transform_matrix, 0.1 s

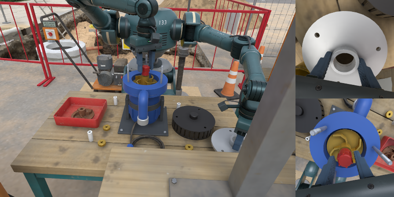R 433 -5 975, 0 0 -100, 58 -81 0, 40. L 605 341 778, 0 0 -100, -86 50 0, 56. Base. Camera 1110 24 1260, -85 -2 -53, -4 100 3
right matrix: 0.814 0.580 0.001 0.433 0.580 -0.814 -0.002 -0.005 0.000 0.002 -1.000 0.975; gripper: 0.040
left matrix: -0.504 -0.863 -0.001 0.605 -0.863 0.504 0.000 0.341 0.001 0.000 -1.000 0.778; gripper: 0.056
base: 0.000 0.000 0.000

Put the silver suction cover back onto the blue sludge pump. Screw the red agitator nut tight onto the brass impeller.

right matrix: 0.416 0.909 0.002 0.433 0.909 -0.416 -0.001 -0.005 0.000 0.003 -1.000 0.975
left matrix: -0.504 -0.863 0.000 0.605 -0.863 0.504 0.001 0.341 -0.001 0.000 -1.000 0.780; gripper: 0.046
